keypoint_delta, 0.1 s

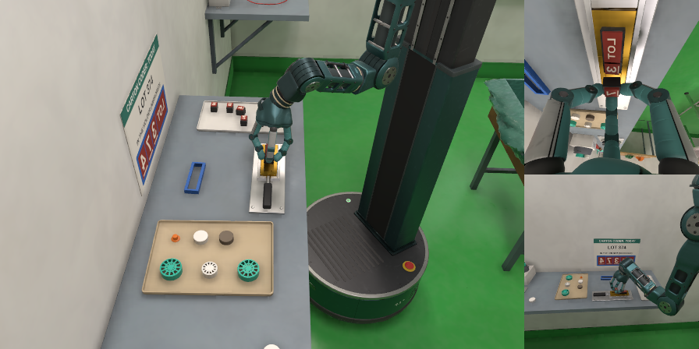R 20 795 887, -11 94 -33, 85 -9 -52, 15, tips 0 -21 151, 19 11 151, -4 2 150. Base. Camera 857, 0 70 72, 100 0 0

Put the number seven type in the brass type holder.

R500507501512499491488502506t500511495i485492493m511494493 B500500500
